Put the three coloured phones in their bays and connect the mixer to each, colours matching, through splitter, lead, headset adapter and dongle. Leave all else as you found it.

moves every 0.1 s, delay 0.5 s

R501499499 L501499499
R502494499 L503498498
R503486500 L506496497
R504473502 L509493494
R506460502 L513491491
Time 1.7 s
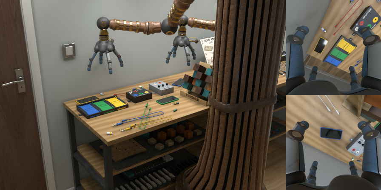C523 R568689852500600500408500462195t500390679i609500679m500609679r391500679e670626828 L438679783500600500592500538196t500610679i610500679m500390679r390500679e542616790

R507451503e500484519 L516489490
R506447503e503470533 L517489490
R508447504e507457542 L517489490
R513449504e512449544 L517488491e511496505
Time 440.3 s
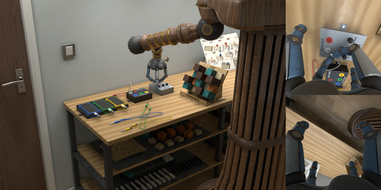C523 R721666810500600500407500462195t500390679i609500679m500609679r391500679e800605742 L523721819500600500600500493003t500510661i615500677m500488661r382500676e492627721

L498501508501524500500e507498512
L497504508500522500500e508500511
L498507507500519500500e509503510
L499509504501513500500e507504507
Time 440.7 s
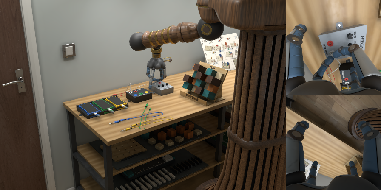C523 R721666811500600500407500462195t500390679i609500679m500609679r391500679e800605742 L522721823500600499590500456002t500510661i615500677m500488661r384500677e493624726

L499508501501506500500
L499507499
L500505498500501500500t500494496m501509494
Lt500498499m500503498
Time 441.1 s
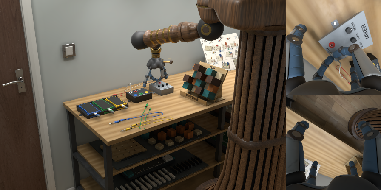C523 R721666810500600500407500462195t500390679i609500679m500609679r391500679e800606742 L521723827500600499569499428002t500510661i615500677m500488661r384500677e496623730

Lt500501500m500499500
L500502499t500501500
Lt500502499m500498500
Lt500503500m500497500
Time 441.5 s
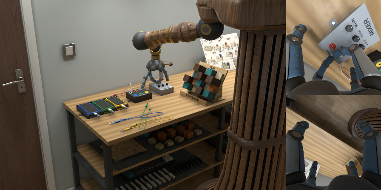C523 R721666810500600500407500462195t500390679i609500679m500609679r391500679e800605742 L521726828500600500562500421002t500510661i615500677m500488661r384500677e498624731

Lt500506501i506500497m501495501r495500497
Lt500507502i518500491m501493502r483500491
Lt500508503i520500489m501493503r481500489
Lt500507503i519500488m500493503r483500489
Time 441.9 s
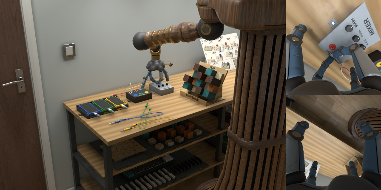C523 R721666810500600500407500462195t500390679i609500679m500609679r391500679e800605742 L521726828500600500561500421005t500512661i615500677m499487661r384500677e498624731

Lt500506503i513500490m500494503r489500492
Lt500501501i510500492m500501500r489500491
L501501499t500495498i501500499m500508496r498500498
L503500500t500492496i493500506m500515491r503500502
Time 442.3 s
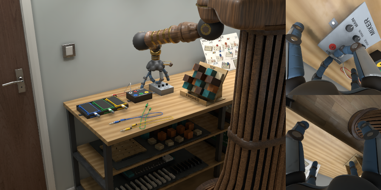C523 R721666810500600500407500462195t500390679i609500679m500609679r391500679e800605742 L521727829500600500561500421014t500516660i627500672m500483661r373500672e498625731

L504500501t500492495i492500506m500514490r507500505
L505499500t500504503i505500495m501499501r495500496
Lt500506505i505500496m502498502r491500493
Li513500489m502497503
